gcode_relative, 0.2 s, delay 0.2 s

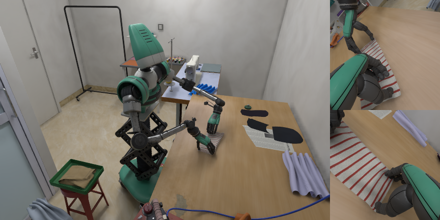R 494 -134 816, 2 1 -100, 100 8 2, 71, tips 15 16 124, 21 102 125, 4 104 126, -13 102 122, -27 98 106. L 500 81 821, -1 -2 -100, 19 98 -3, 26, tips 15 -26 124, 21 -67 125, 4 -67 126, -12 -68 122, -28 -70 109. Base. Camera 616 -1192 1731, -30 81 -51, 94 34 -1

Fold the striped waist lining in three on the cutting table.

T1 G91 G1 X0.0 Y0.0 Z0.0 A0.0 B0.0 C0.0 S73.4
T2 G91 G1 X0.1 Y-0.4 Z-1.2
